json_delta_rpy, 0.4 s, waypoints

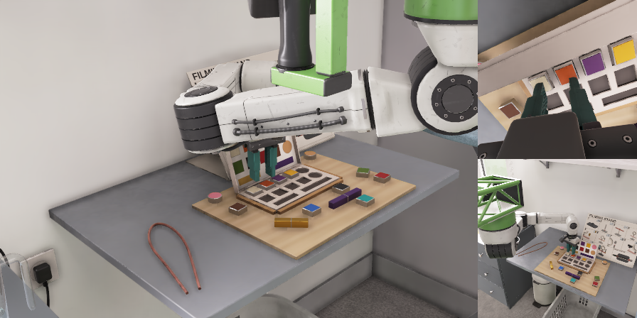R 824 -80 62, 4 0 -100, -18 -98 0, 32. Base. Camera -84 725 609, 72 -58 -39, -65 -76 -5

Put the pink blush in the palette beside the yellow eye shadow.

{"arm": {"position": {"x": 22.4, "y": 89.6, "z": -4.8}, "rotation": {"roll": -0.4, "pitch": -2.0, "yaw": -11.9}, "grip": 0.46}, "base": {"forward": -0.1, "left": 0.0, "turn_left": 0.0}}
